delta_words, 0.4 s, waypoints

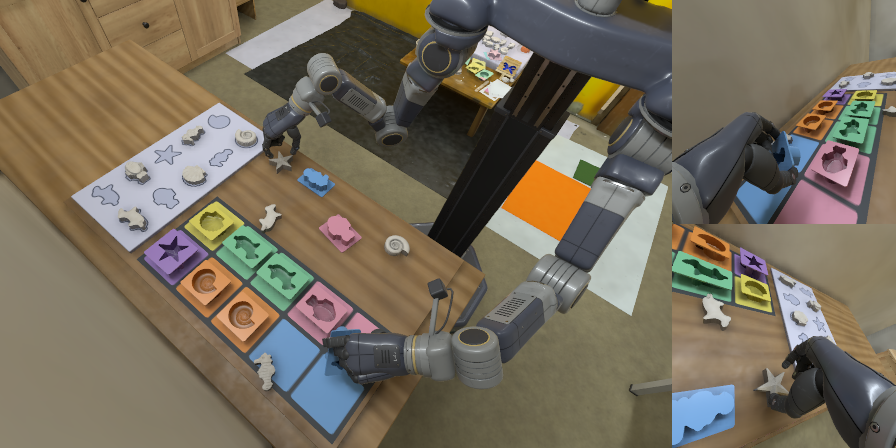R -100 712 669, 0 100 0, -96 0 -28, 27, tips 15 18 124, 15 76 125, 6 43 75, -10 40 66, -22 39 60. L 51 671 174, -42 85 32, 90 36 23, 23, tips 15 -21 123, 15 -73 125, 7 -45 63, -10 -43 56, -22 -42 51. Base. Camera 783, 5 84 53, 100 -6 0

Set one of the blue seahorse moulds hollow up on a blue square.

R right 0 open 1t500500500i500500500m500500500r500500500l501500499 L left 4 down 10 near 26 tipnear 21 cw 15 tipright 1 close 15t501490498i501511498m500500500r500501501l501500500 B500500500
